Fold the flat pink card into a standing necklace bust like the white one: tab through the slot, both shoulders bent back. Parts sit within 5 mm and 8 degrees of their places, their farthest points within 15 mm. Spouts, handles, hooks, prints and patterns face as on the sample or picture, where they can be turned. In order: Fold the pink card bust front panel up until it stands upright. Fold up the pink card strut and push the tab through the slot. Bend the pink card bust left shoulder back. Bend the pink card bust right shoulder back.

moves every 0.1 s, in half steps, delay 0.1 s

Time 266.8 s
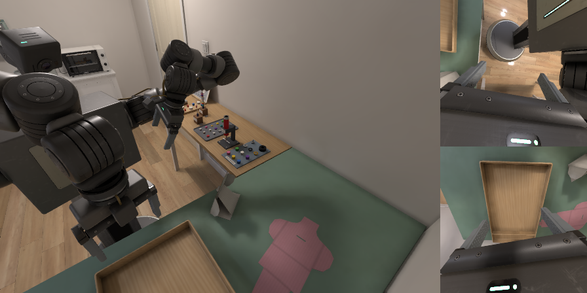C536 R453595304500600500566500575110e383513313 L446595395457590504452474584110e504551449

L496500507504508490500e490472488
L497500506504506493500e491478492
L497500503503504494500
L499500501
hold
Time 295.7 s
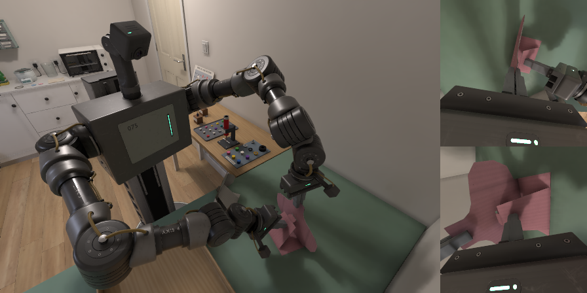C536 R552653343579555527448584482000e442601298 L559631346509600499405509469001e535549406

R503504500
R501502501 L497502500501500499500
L493504499503500494500
L487504496504500490500
hold
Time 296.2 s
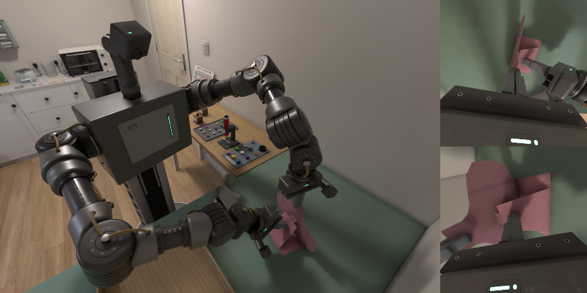C536 R553653343579555527448584482000e442601298 L557631345514599501406513469001e533548404

hold
R500500500 L500502500
hold
hold
L493504499503500494500
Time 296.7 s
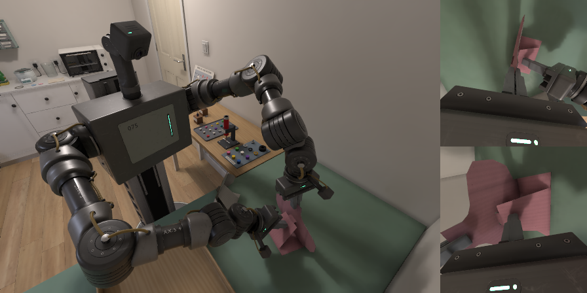C536 R553653343579555527448584482000e442601298 L557631345515599501406514469001e533548404

L487504496505500488500
L481506494505500486500
R499500499 L484506493505500488500
L488504495504500490500
R500500500 L491504497504500493500
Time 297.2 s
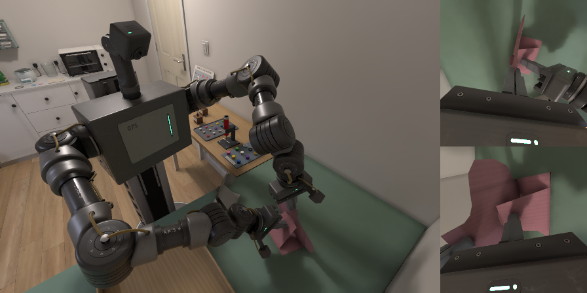C536 R552653343579555527448584482000e442601298 L554632344524597504408524469001e529548401

hold
hold
hold
R498490479499502499500
R497478453499504499500
R509462426499506499500 L500502500
